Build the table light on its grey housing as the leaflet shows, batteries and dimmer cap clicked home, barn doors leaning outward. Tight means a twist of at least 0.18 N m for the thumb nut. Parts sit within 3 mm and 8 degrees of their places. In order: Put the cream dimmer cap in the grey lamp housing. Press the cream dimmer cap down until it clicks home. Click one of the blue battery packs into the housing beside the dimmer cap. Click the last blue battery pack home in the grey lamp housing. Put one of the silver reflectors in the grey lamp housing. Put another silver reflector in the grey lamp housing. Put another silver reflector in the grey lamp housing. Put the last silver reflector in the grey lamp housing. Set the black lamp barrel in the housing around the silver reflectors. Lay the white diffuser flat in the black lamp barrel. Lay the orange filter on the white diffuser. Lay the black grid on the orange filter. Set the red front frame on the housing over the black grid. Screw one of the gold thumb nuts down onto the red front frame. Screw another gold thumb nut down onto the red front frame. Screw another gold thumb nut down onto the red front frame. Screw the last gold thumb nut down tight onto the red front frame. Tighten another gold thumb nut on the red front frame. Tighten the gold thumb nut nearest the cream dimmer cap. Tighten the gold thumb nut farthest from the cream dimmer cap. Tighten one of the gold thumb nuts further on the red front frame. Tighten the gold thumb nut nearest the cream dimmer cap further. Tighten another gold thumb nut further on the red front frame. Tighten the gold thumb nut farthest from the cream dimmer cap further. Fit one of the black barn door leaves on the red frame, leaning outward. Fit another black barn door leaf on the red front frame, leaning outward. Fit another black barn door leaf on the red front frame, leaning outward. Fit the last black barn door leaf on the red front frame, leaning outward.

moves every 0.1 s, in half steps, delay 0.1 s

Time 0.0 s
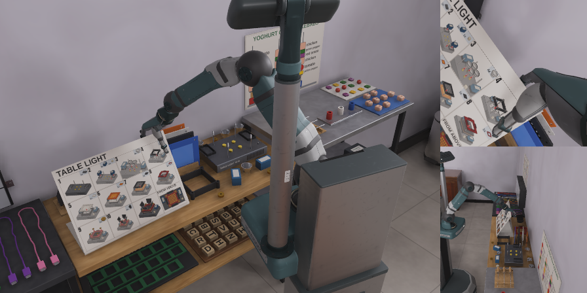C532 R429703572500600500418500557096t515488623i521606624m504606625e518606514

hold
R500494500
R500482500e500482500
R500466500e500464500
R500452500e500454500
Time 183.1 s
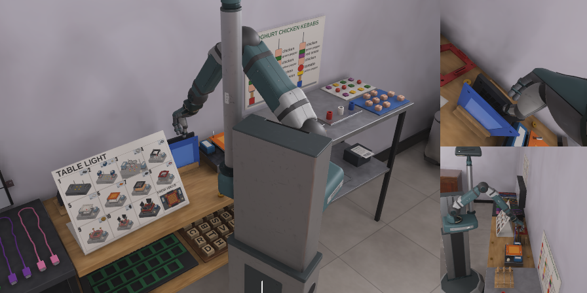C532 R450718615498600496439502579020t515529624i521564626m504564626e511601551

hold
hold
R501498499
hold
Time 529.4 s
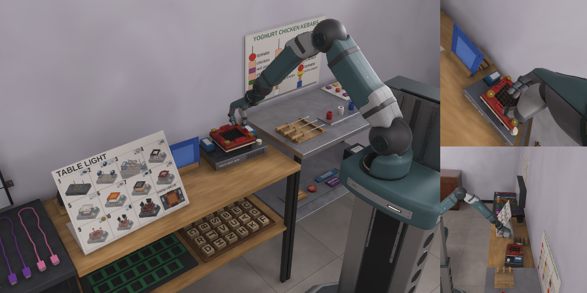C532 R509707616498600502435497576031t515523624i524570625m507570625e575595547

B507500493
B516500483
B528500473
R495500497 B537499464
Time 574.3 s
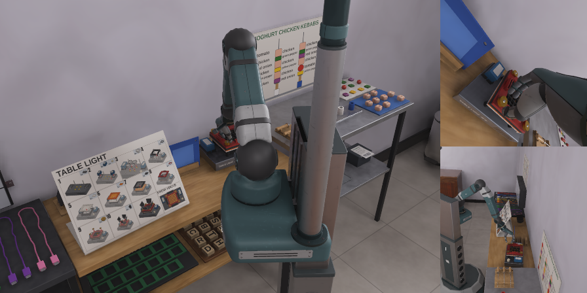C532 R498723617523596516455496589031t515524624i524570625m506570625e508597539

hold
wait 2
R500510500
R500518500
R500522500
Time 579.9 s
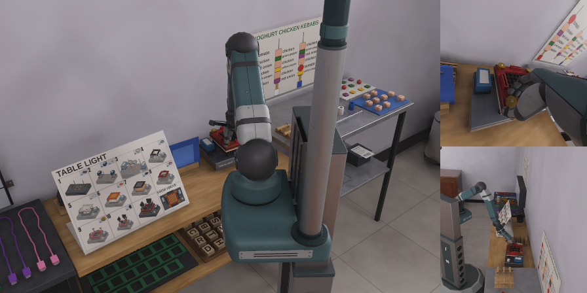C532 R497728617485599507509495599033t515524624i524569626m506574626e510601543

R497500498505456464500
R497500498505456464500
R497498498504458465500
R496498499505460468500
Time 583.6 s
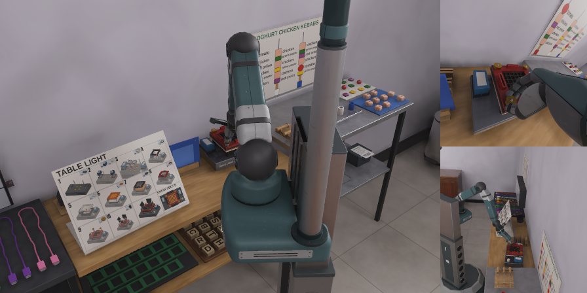C532 R497728617473596508526499597015t512532623i525560625m507564625e511601543

Rt506516495i498492497m499490497
Rt498500500i499500500m500500501
Rt498498500i499502500m500502500
Rt499496500i499504500m500504500
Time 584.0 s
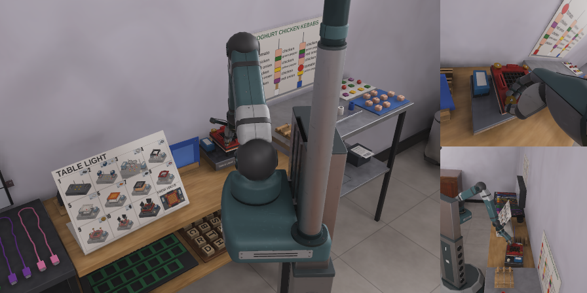C532 R497728617473596508526499597017t511530624i525561625m506565625e511601543

R500502500t501494500i500508500m500507500
Rt503494501i499508500m500507501
Rm500508501
Ri499502500
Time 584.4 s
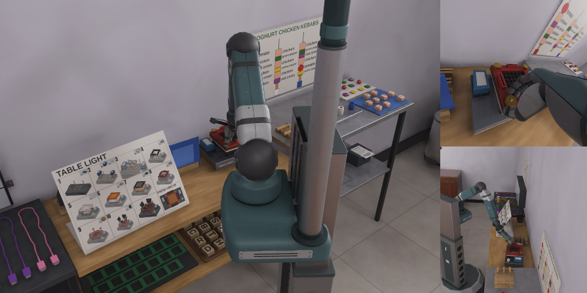C532 R497728617473596508526499596030t513524624i524570625m506570624e511601543

R499498502t501500500m500505501
R499492502i500499500
R494482508501494496500t501500500
R489474517501484488500t501500500m500496500
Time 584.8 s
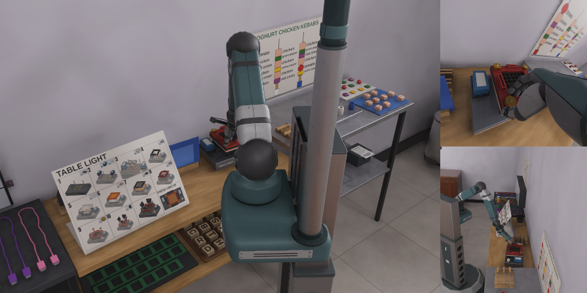C532 R497727618474596508525499597034t514524624i524570625m506576625e511600542

R481476531502472481500m500494500
R471484543502460471500
R465488551503452467500
R464490556504448462500
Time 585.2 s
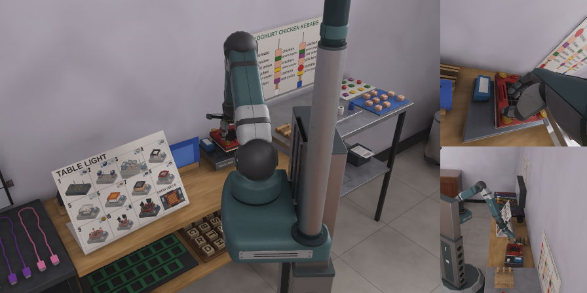C532 R493723624488599505503496600031t515524624i524570625m506570625e509601542

R461490556504448462500
R463492555505448464500
R464496553506450466500
R469502547505456468500
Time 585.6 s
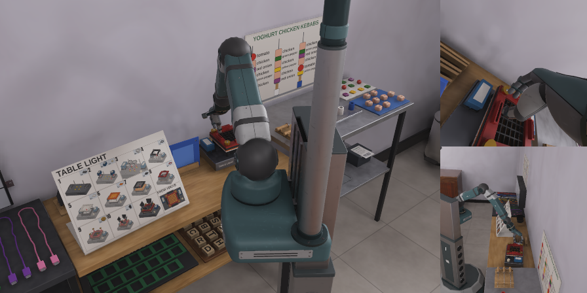C532 R487721636513599508464497593031t515524624i524570625m506570625e505606545

R476508534504466475500
R485512519504480485500
R491510508502490494500
R496506502
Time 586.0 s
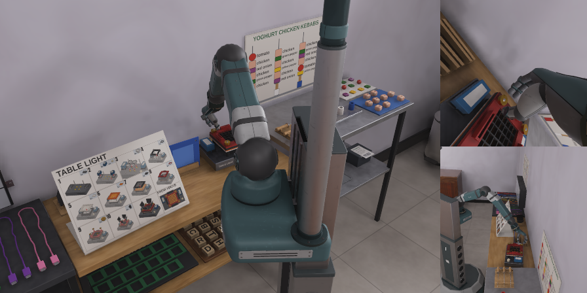C532 R483723643526596514445502583031t515524624i524570625m506570625e502612549

hold
hold
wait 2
R500510500
R500518500
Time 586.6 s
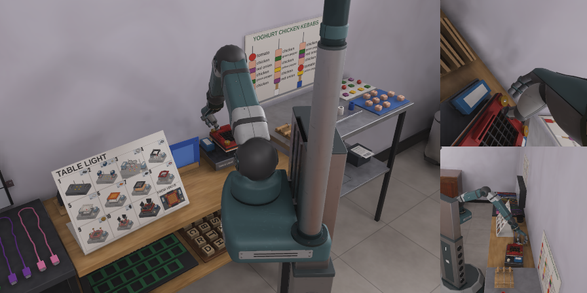C532 R483724643526596515445502583031t515524624i524570625m506570625e502613549

R500524500
R500520500
R500512500
R500506500
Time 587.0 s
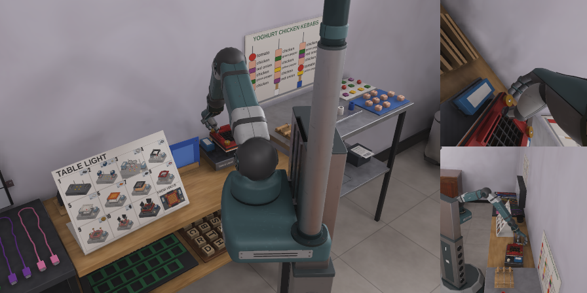C532 R483728643526596515445502583031t515524624i524570625m506570625e501615550

hold
hold
hold
Rt500505500i500496500m500495500
hold
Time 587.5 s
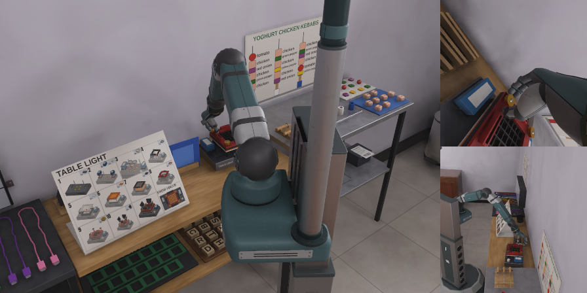C532 R483729643526596515445502583031t515524624i524570625m506570625e501616551

R500502500t500505500i500495500m500495500
Rt500504500i500495500m500495500
Rt500504500i500498500m500495500
Rt500500499i500499500m500499500
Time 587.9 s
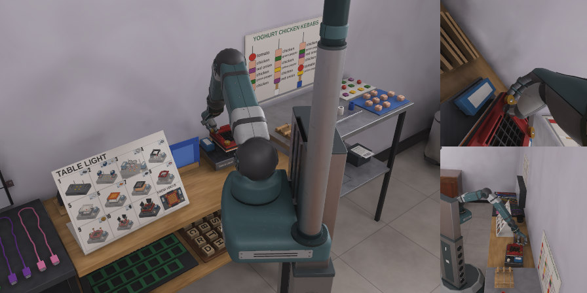C532 R483729643526596515445502583020t515529625i524565626m506564626e501616551

Rt501512496i499494498m500495497
Rt502524491i498487496m499489494
Rt504532487i498483494m499485493
hold
Ri498483494
R498500499t503531487
R500500500498506503500
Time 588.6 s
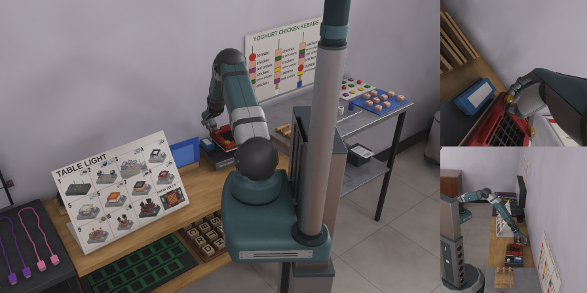C532 R483729643525596515445502583016t515531624i524564625m506561625e501616551

R500500500493518512500
R502500501489526517500
R502498501490530520500
R502498501491532521500
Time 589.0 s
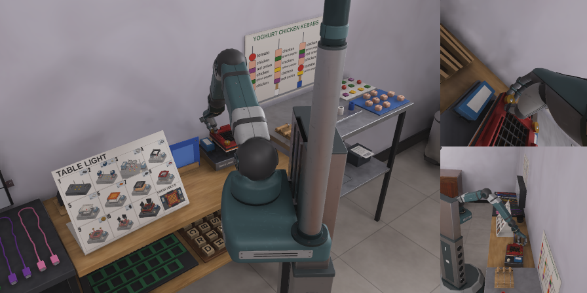C532 R483729643516599506459502591015t513532624i525563625m506561625e502617551

R502498501491532521500
R500498500493532522500t508530487
R500498500496532522500
R500498500496534522500
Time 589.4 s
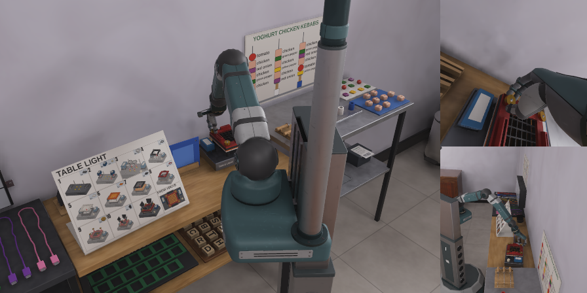C532 R483729643503600499478502598014t510532623i525562625m506562625e503617552

R500498500497534523500t512530487m500484493
R500500500500532523500
R500500500500532523500t515530487
R498500499500532523500
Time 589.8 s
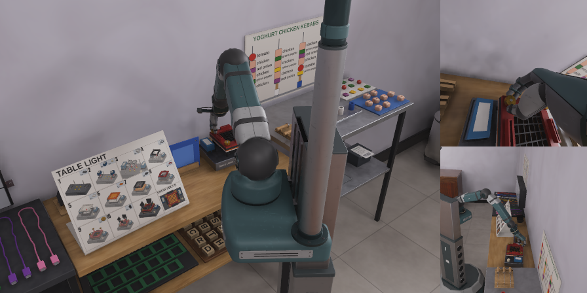C532 R483729643487599499501501600014t507533623i525560625m507563625e504617552

R498502499502530524500t517530487
R498502499502524520500
R496502499501514511500t520531486m497483492
hold
